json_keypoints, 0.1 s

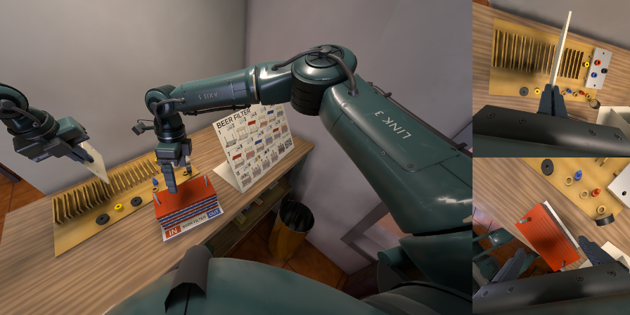R 448 83 158, -12 10 -99, 98 -15 -13, 103. L 526 331 198, 29 -3 -96, 46 -87 16, 3. Base. Camera 111 -18 503, 73 -16 -67, -21 -98 0
{"right": {"points": [462.2, 70.5, 277.0, 387.8, 92.2, 166.6, 508.7, 73.2, 150.4]}, "left": {"points": [491.5, 334.7, 312.6, 531.1, 321.4, 199.5, 520.7, 341.2, 195.9]}, "base": [0.0, 0.0, 0.000]}

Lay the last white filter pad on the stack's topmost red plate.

{"right": {"points": [474.0, 65.4, 289.7, 399.4, 102.1, 183.5, 514.7, 64.5, 161.1]}, "left": {"points": [478.6, 322.6, 314.4, 521.8, 296.2, 205.1, 513.3, 313.6, 199.4]}}
